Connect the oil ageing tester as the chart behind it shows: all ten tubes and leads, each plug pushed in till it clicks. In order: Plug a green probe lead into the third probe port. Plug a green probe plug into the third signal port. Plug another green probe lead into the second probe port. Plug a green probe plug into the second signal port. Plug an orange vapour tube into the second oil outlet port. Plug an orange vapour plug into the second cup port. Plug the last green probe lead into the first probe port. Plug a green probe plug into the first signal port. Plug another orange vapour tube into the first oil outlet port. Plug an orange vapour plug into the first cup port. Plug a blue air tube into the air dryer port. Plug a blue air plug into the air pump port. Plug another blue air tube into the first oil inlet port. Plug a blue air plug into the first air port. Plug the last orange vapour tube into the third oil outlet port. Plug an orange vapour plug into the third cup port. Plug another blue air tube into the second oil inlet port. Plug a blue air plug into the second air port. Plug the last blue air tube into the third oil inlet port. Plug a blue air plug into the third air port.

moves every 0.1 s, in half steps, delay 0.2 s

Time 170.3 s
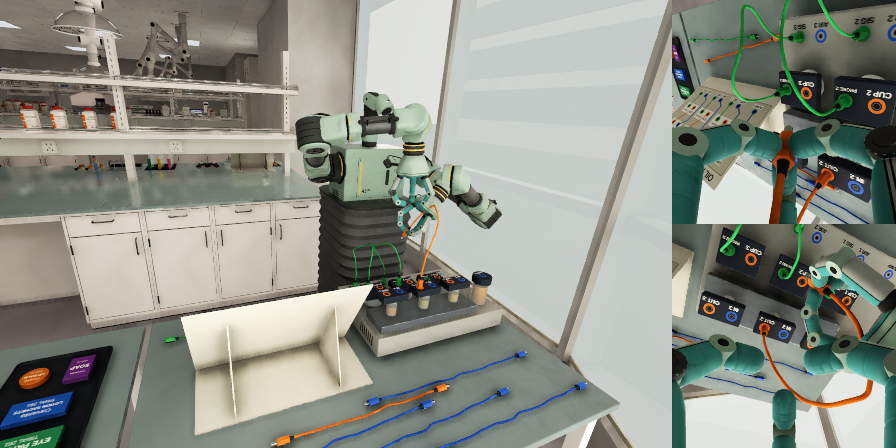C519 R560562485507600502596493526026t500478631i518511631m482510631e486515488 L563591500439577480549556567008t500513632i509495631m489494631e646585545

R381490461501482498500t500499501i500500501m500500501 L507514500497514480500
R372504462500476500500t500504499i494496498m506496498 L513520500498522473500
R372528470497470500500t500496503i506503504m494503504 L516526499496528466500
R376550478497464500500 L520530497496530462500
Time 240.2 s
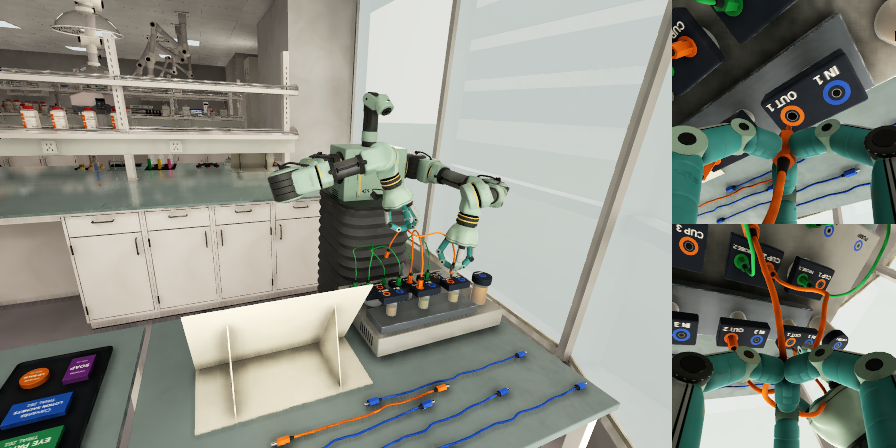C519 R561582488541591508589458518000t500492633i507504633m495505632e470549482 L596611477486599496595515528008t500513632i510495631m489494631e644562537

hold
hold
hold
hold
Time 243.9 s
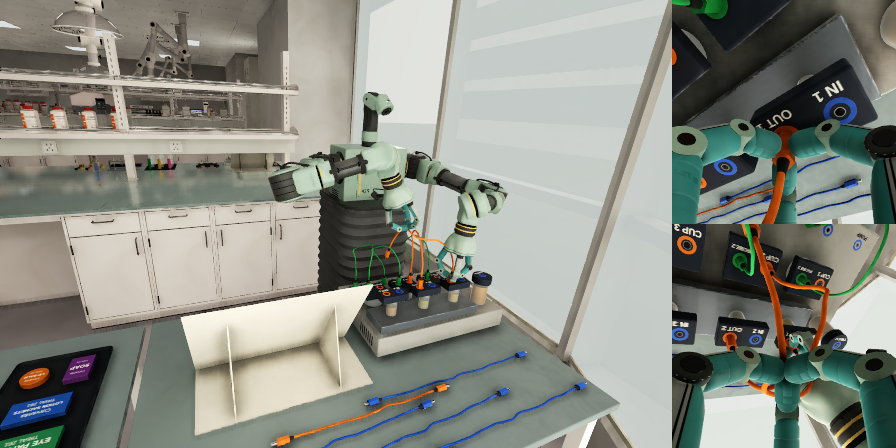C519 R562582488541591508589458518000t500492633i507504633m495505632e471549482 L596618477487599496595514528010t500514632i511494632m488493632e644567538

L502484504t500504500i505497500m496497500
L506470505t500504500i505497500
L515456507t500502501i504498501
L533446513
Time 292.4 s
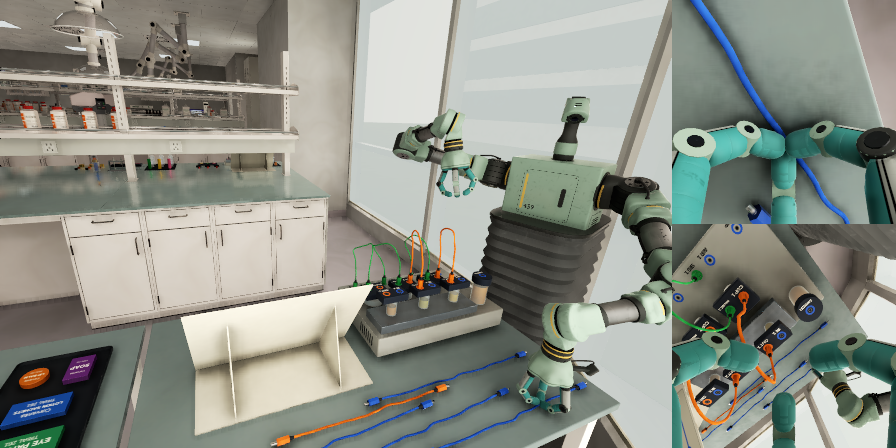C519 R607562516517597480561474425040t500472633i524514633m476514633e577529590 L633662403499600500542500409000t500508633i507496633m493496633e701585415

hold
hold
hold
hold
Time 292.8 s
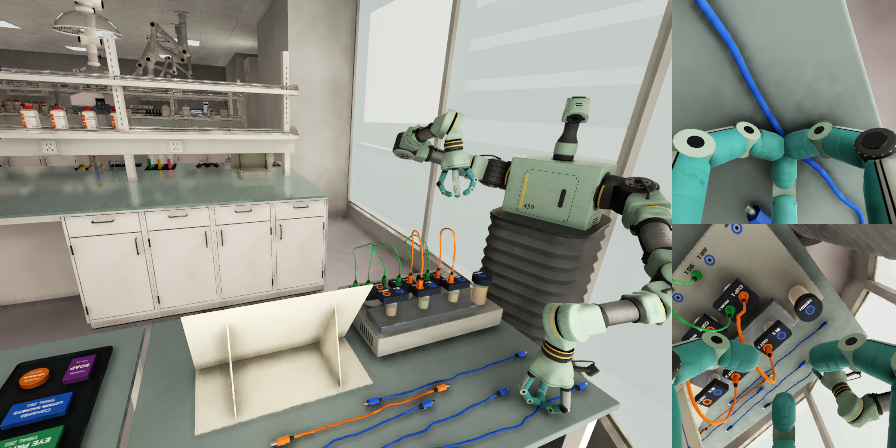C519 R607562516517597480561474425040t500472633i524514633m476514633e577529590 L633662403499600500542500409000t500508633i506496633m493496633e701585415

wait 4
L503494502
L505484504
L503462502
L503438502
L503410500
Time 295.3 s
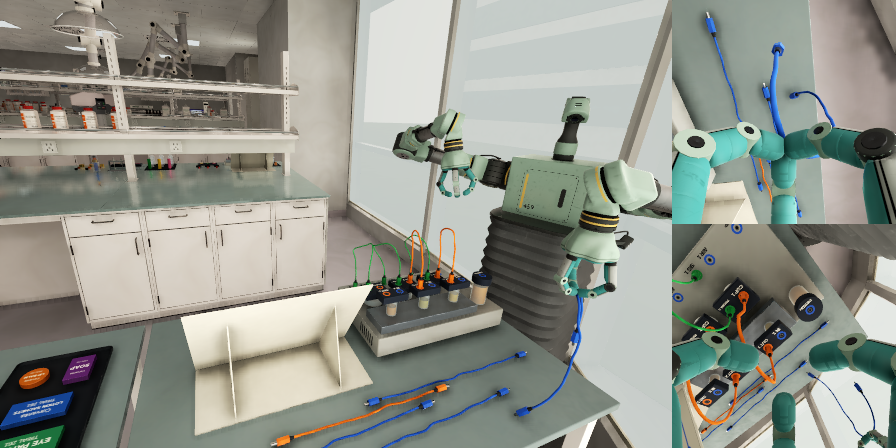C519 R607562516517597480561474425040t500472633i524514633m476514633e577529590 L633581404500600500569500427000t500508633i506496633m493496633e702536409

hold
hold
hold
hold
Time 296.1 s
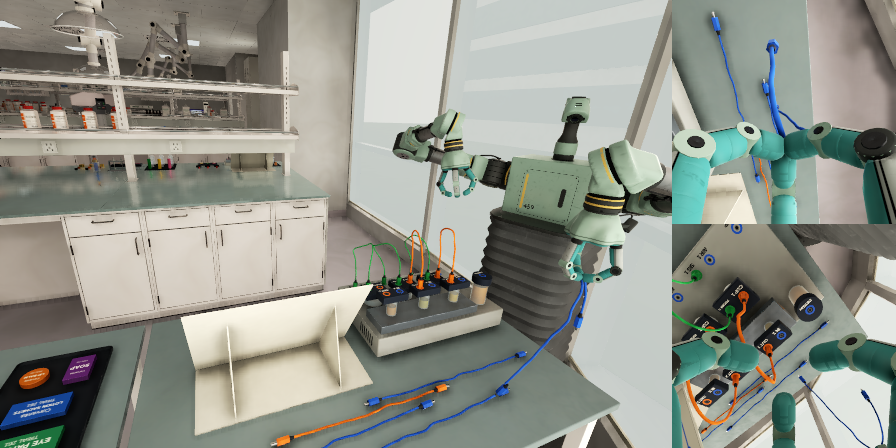C519 R607562516517597480561474425040t500472633i524514633m476514633e577529590 L633577403500600499570499428000t500508633i506496633m493496633e702534409

hold
hold
hold
hold
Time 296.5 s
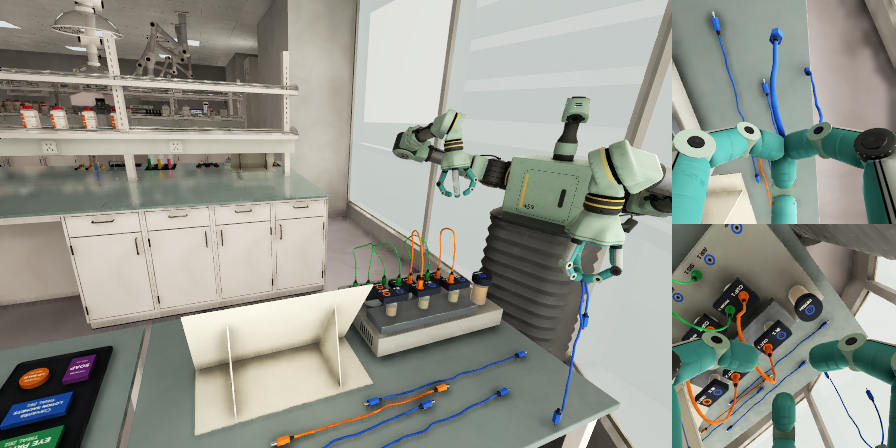C519 R607562516517597480561474425040t500472633i524514633m476514633e577529590 L633577403500600499570499428000t500508633i506496633m493496633e702534409

hold
hold
hold
hold
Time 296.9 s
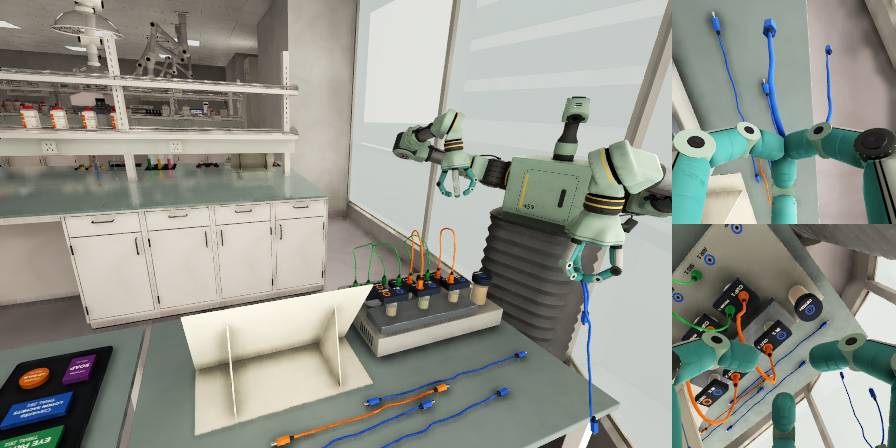C519 R607562516517597480561474425040t500472633i524514633m476514633e577529590 L633577403500600499570499428000t500508633i506496633m493496633e702534409

hold
hold
L502494504
R500500497497502498500 L502484507502500501500
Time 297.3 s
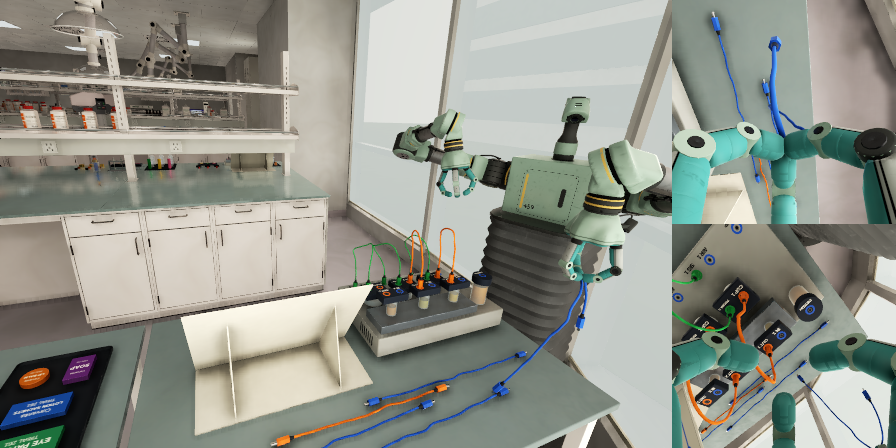C519 R607562516517597480561474425040t500472633i524514633m476514633e577529590 L633577403500600499570499428000t500508633i506496633m493496633e702534409

R493504492492504494500 L501470511
R483510482481508488500 L499460517503502502500
R475516473473512482500 L498450526503502502500
R468520466469516478500 L496432538505504504500
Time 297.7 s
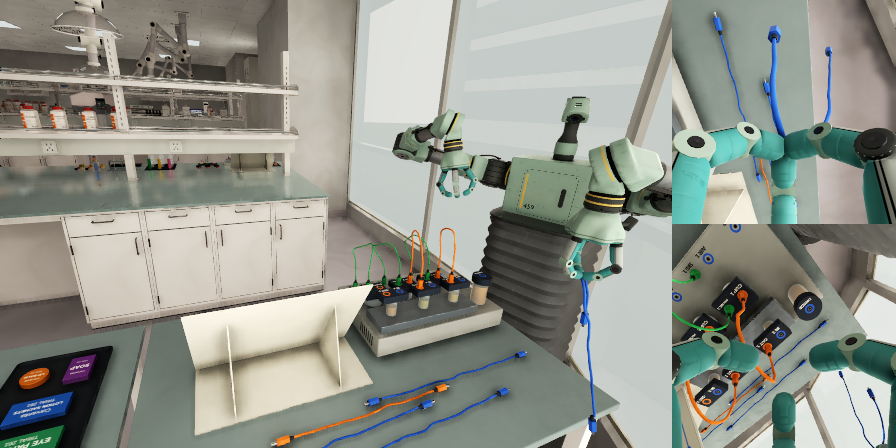C519 R606563515518596478560471425040t500472633i524514633m476514633e576532592 L633574404500600500570500428000t500508633i506496633m493496633e702532410

R467522464467516477500 L493410548506504505500
R472518471473514482500 L492388560508506506500
R481512478480510487500 L492374570510506507500
R491504488488506493500 L491372581511506509500
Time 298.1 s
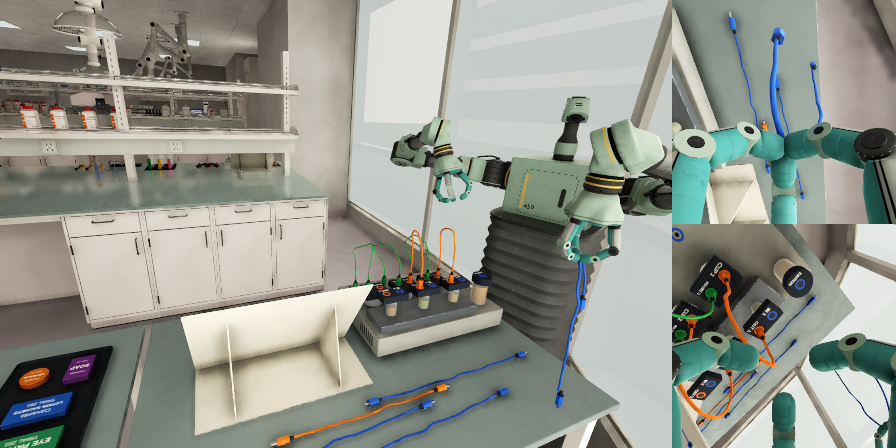C519 R601566509527587459548451427040t500472633i524514633m476514633e575542597 L631561411497600503568504427000t500508633i506496633m493496633e700525412

L489376590513508510500e472440539
L486384600514508511500
R503498500 L484392609516510512500
L485398615517510513500
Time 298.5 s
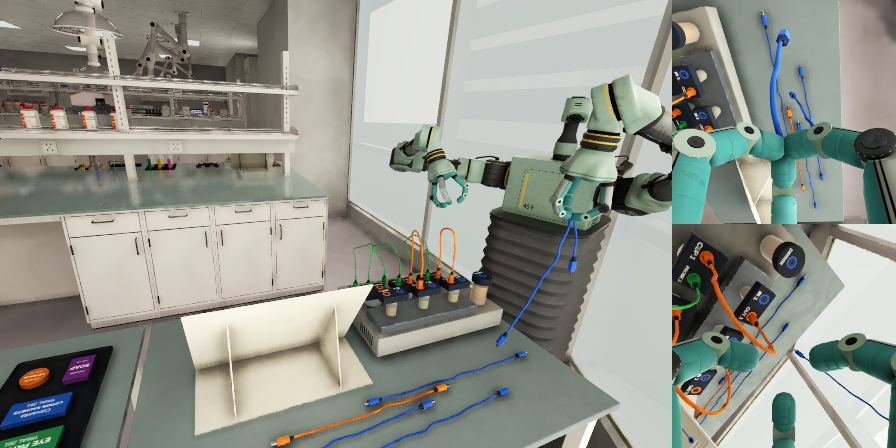C519 R599567507529584454544446429040t500472633i524514633m476514633e576544599 L629544423493599509565511425000t500508633i506496633m493496633e697514418

L485402617517510513500
L484404619517510513500
L484404619516510512500
L483404618516510512500
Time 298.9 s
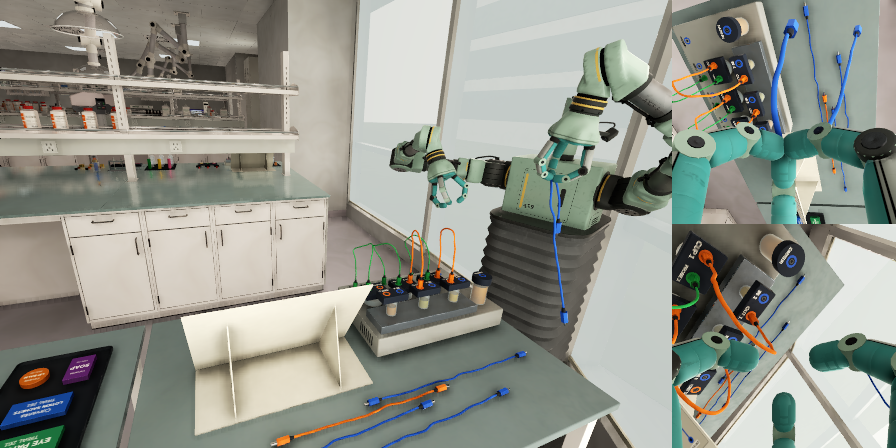C519 R599567507529584454544446429040t500472633i524514633m476514633e576544599 L626527441487597518560522423000t500508633i506496633m493496633e692507425

L484406619516508512500
L484414619514508511500
L484424619513506510500
L484442616511506509500
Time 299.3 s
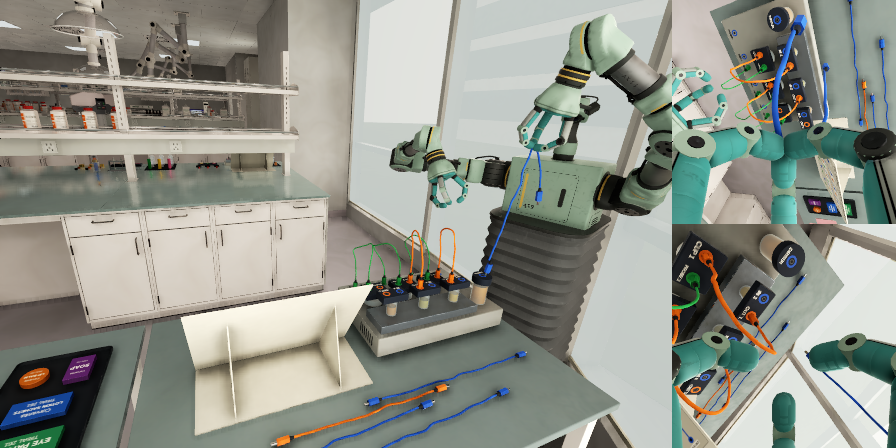C519 R599567507529584454544446429040t500472633i524514633m476514633e576544599 L622511463481594528553534423000t500508633i506496633m493496633e686500434

L485458615510506507500
L486472610508504506500
L486478603506504505500
L489486593
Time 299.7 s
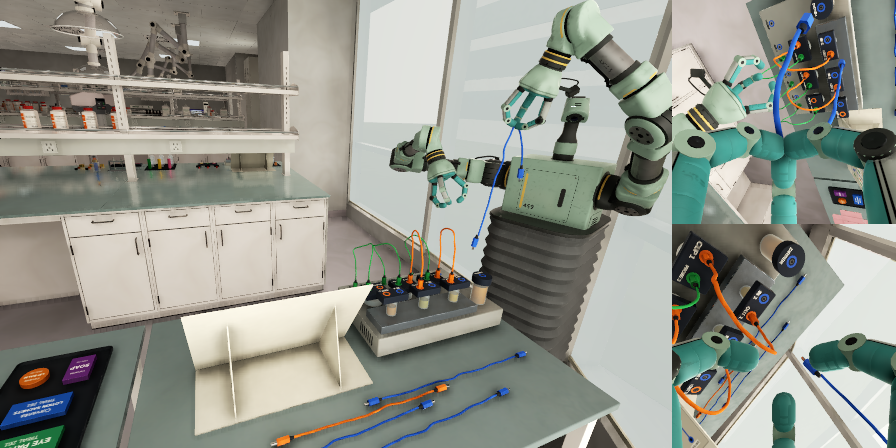C519 R599567507529584454544446429040t500472633i524514633m476514633e576544598 L619503482479592534549540423000t500508633i506496633m493496633e680496444

L491492584503502502500e460506545
L492496572
L494498561
L495498549
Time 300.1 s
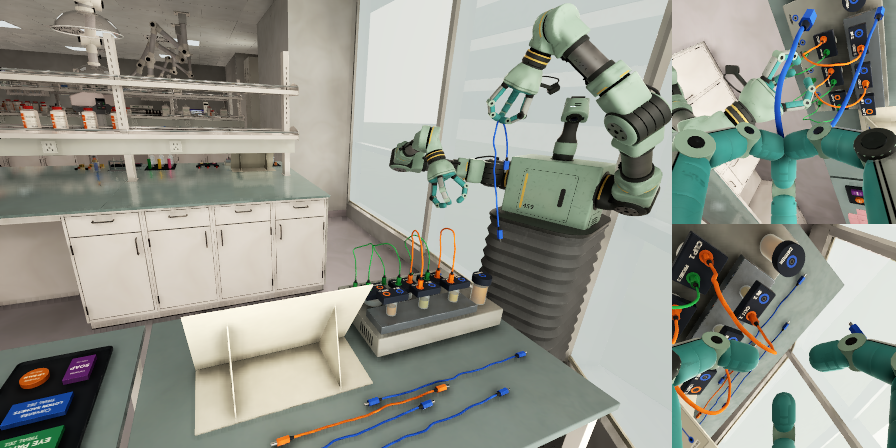C519 R599567507529584454544446429040t500472633i524514633m476514633e576544598 L616501495478591535548542423000t500508633i506496633m493496633e674496451

L498498539502500501500
L499498527
L501498518
L503498510
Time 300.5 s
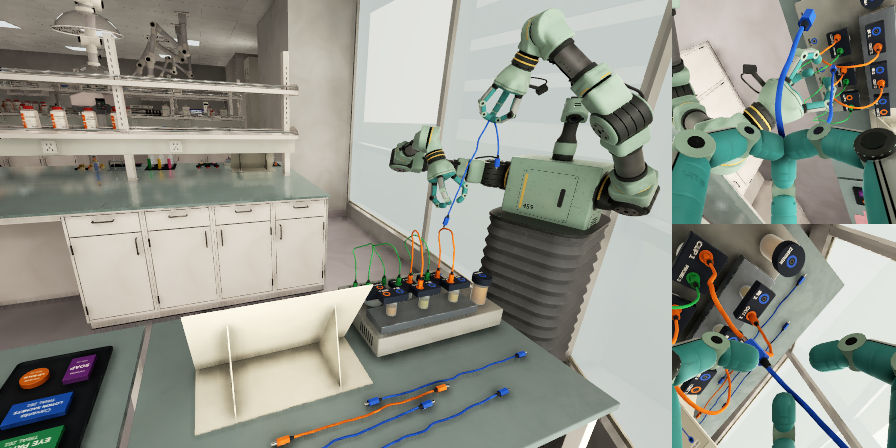C519 R599567507529584454544446429040t500472633i524514633m476514633e576544598 L615501503478591536548542423000t500508633i506496633m493496633e671496455

hold
hold
hold
hold
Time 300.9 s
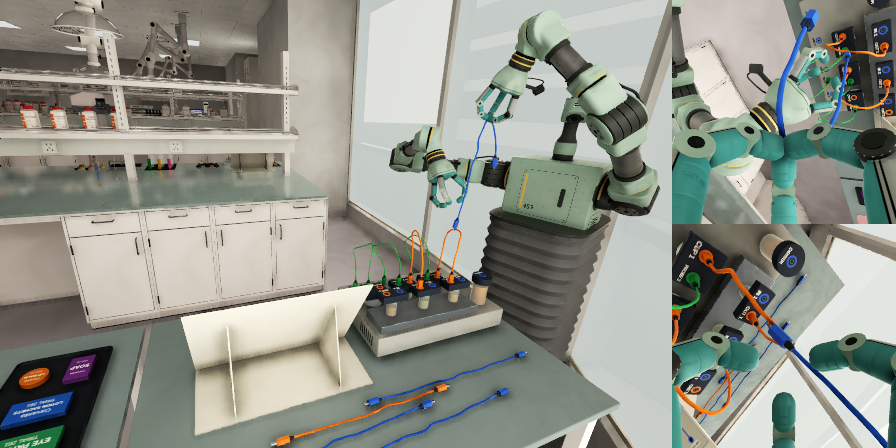C519 R599567507529584454544446429040t500472633i524514633m476514633e575544598 L615501504477590536548543423000t500508633i506496633m493496633e670496456

L506498499
R507498498 L507498498
hold
L507498498
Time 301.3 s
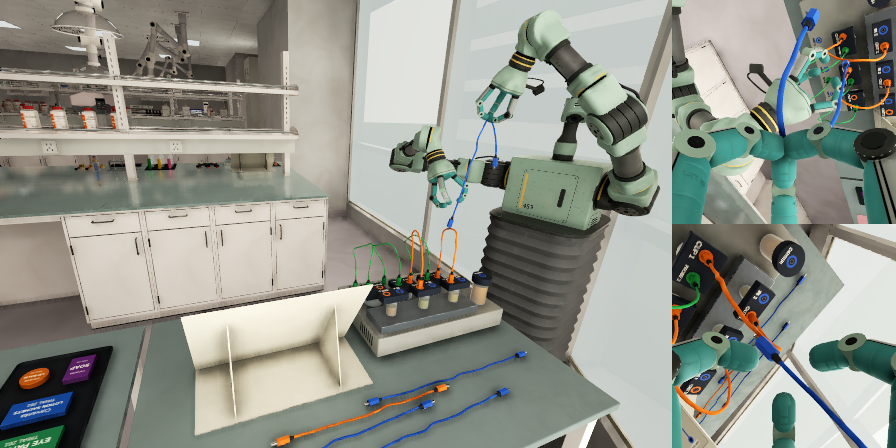C519 R599567507529584454544446429040t500472633i524514633m476514633e576544598 L615501504477590536548543423000t500508633i506496633m493496633e670497456

hold
hold
hold
hold
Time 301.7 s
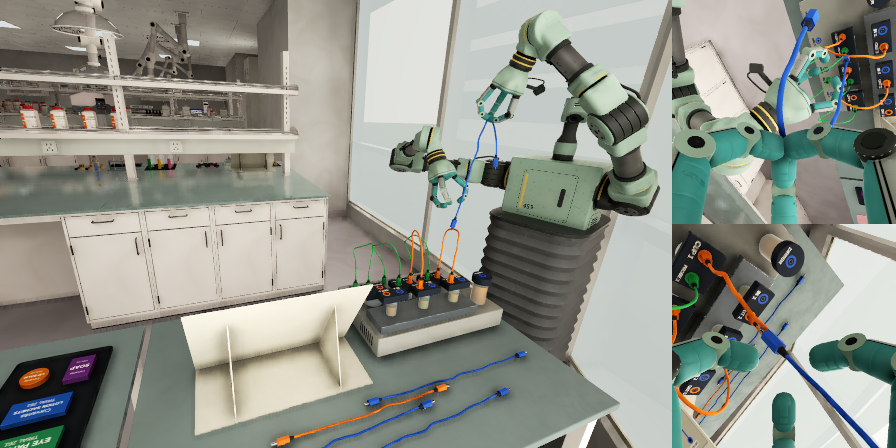C519 R600567507529584454545446429040t500472633i524514633m476514633e575544598 L615501504477590536548543423000t500508633i506496633m493496633e671497455

hold
hold
hold
hold
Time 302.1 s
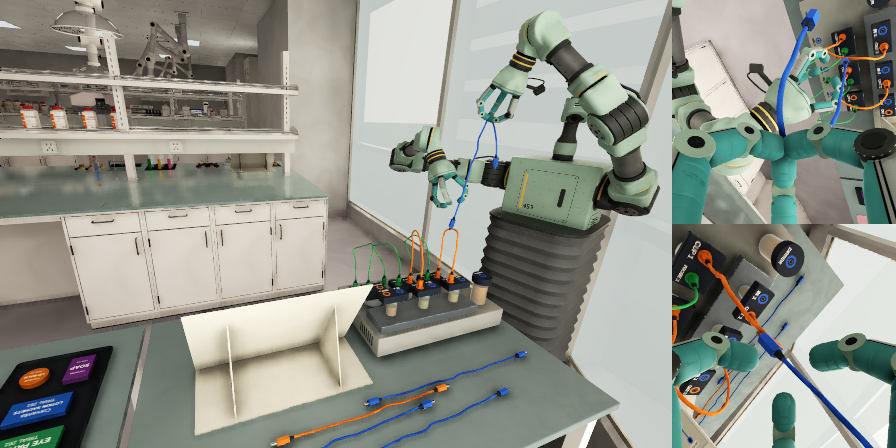C519 R600567507529584454544446429040t500472633i524514633m476514633e575544598 L615501504477590536548543423000t500508633i506496633m493496633e671497455

hold
hold
hold
R504502495502500504500t500501500i499500500m501500500
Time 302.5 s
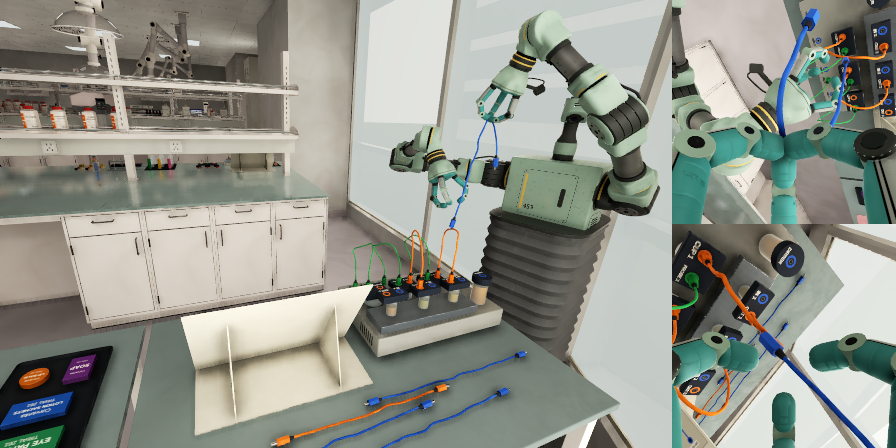C519 R600567507529584454544446429040t500472633i524514633m476514633e575544598 L615501504477590536548543423000t500508633i506496633m493496633e671497455

R501508488505500506500
R500522477510500513500
R499534469514500518500 L506498499
R501542466514500518500
R506544466511500516500
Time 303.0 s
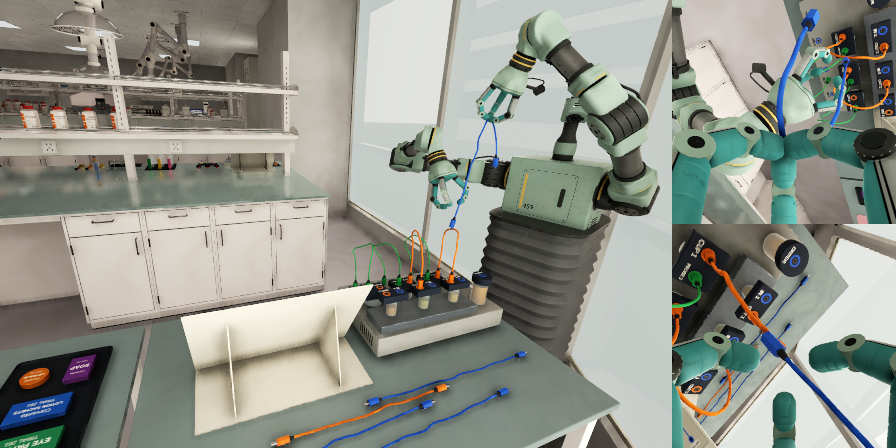C519 R599570504524587458547451427038t500473633i523514633m477514633e575543594 L615501504477590536548543423000t500508633i506496633m493496633e671497455

R509540472
R513538477504500505500
R511528483
R510520490
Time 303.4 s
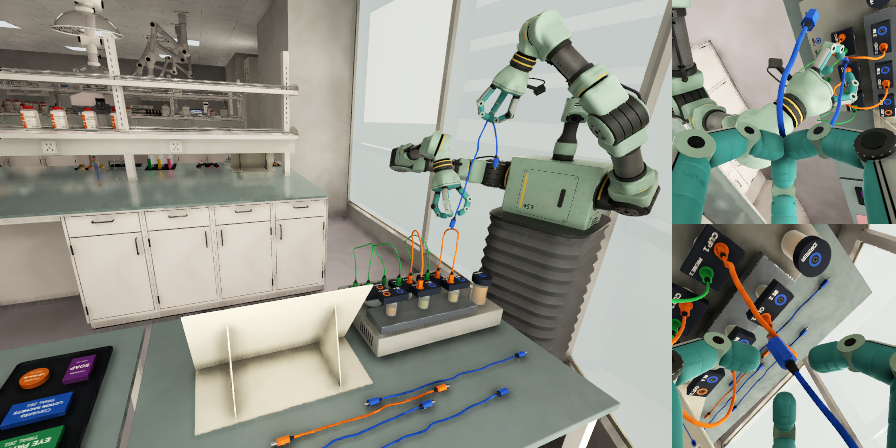C519 R599578499518591462550458425038t500473633i523514633m477514633e574544587 L615501504477590536548543423000t500508633i506496633m493496633e671497455

R506510492
hold
hold
hold
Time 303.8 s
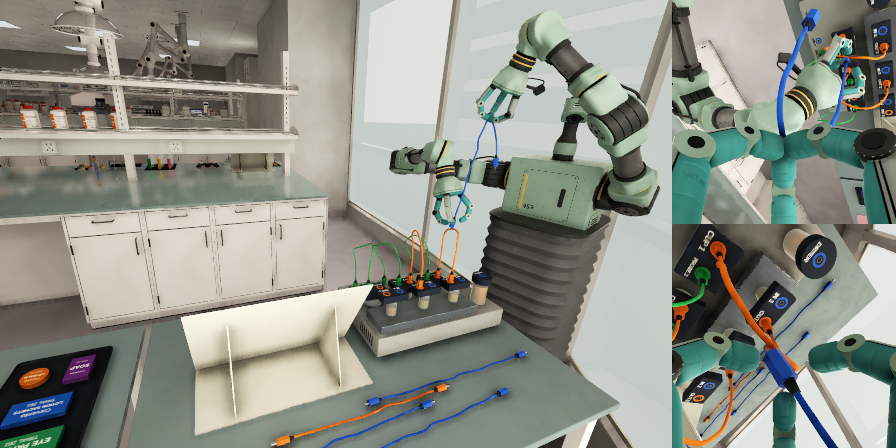C519 R600581498518591462551459424038t500473633i523514633m477514633e573545585 L615501504477590536548543423000t500508633i506496633m493496633e671497455

hold
hold
hold
Ri499499500m501499500
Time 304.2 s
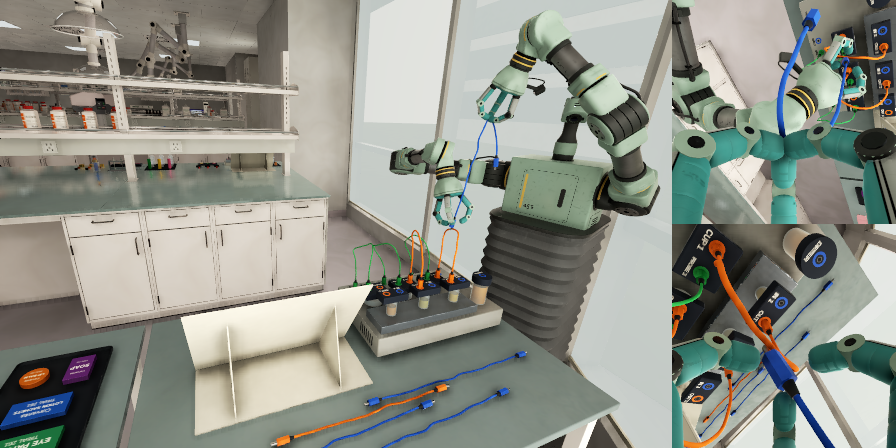C519 R600581498518591462551458424038t500473633i523514633m477514633e573545585 L615501504477590536548543423000t500508633i506496633m493496633e671497455

R504496501t500505500i496497500m505497500
R505496504i496497500
Ri495497500m505497500
Rt500503500i495497500m505497500
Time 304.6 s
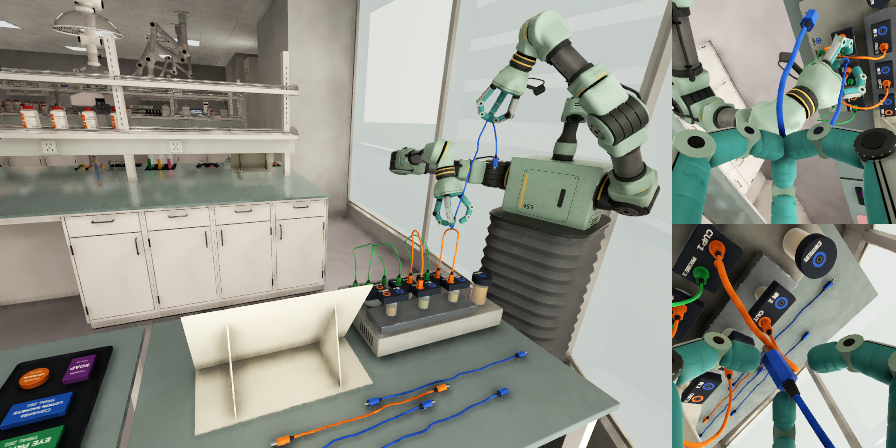C519 R600581498518591462551458424033t500476633i521512633m479512633e573545585 L615501504477590536548543423000t500508633i506496633m493496633e671497455

Rt500503500i495497500m505497500
Rt500503500i495497500m505497500
Rt500504500i495497500m505497500
Rt500504500i495497500m505497500
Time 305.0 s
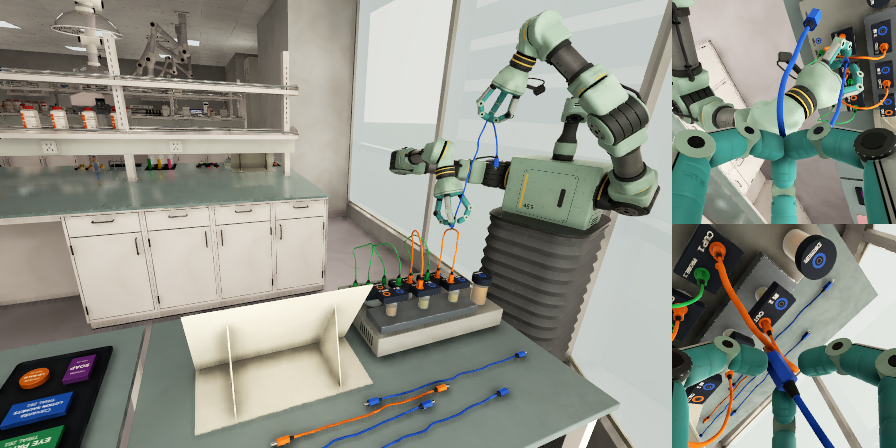C519 R600581498518591462551458424020t500480633i515509633m486508633e573545586 L615501504477590536548543423000t500508633i506496633m493496633e671497455

Rt500504500i495497500m505497500
Rt500505500i499500499m501499499
Rt500502498i495497496m505497496
Rt500508494i487492489m513493489
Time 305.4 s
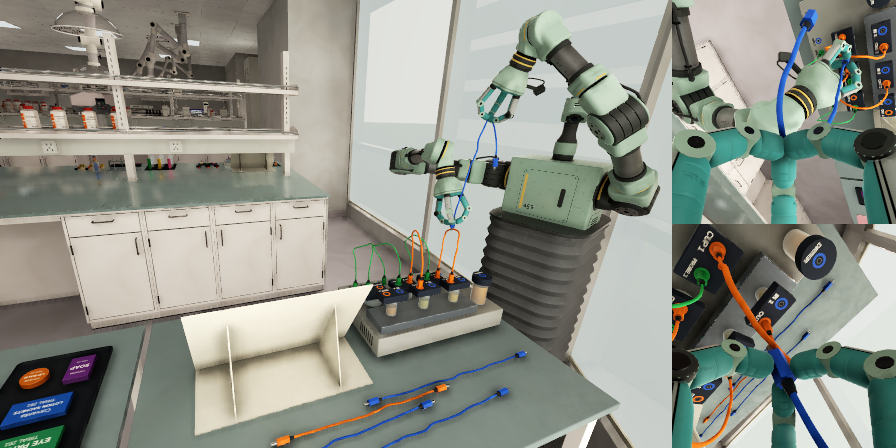C519 R600581498518591462551458424012t500484633i512506634m489506634e573545586 L615501504477590536548543423000t500508633i506496633m493496633e671497455

Rt500513489i480488482m520489482
Rt500515488i479489481m521489481
Ri480490482
Ri480490483
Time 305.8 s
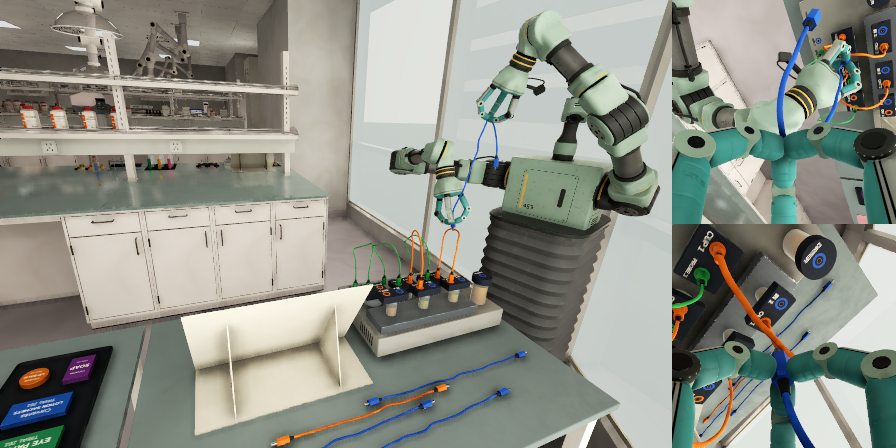C519 R600581498518591462551458424008t500485632i510505631m491504631e573545586 L615501504477590536548543423000t500508633i506496633m493496633e671497455

Rm520490482
B499496497
B496488490
B491476480
